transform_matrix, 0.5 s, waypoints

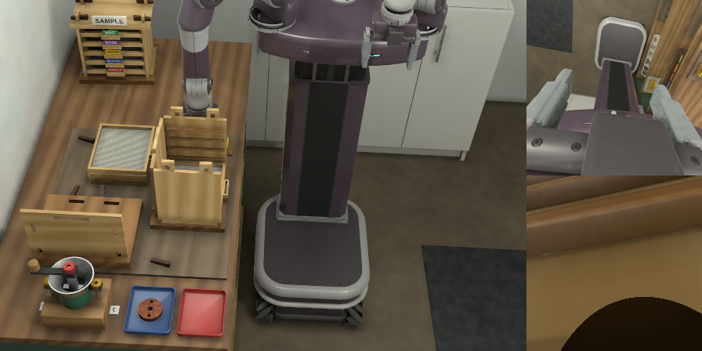R 189 -367 64, -18 0 -98, 0 -100 0, 20. L 273 86 413, 0 0 -100, 0 -100 0, 94. Base. Camera 1657 -195 1457, -69 0 -72, -3 100 3
right matrix: 0.984 0.002 -0.179 0.189 0.002 -1.000 0.001 -0.367 -0.179 -0.001 -0.984 0.064; gripper: 0.020
left matrix: 1.000 0.000 -0.001 0.273 0.000 -1.000 0.001 0.086 -0.001 -0.001 -1.000 0.413; gripper: 0.094
base: 0.000 0.000 0.000

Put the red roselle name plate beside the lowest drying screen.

right matrix: 0.985 0.001 -0.170 0.184 0.001 -1.000 0.000 -0.367 -0.170 0.000 -0.985 0.038
left matrix: 1.000 0.000 -0.001 0.273 0.000 -1.000 0.000 0.086 -0.001 0.000 -1.000 0.413
base: -0.001 0.000 0.000
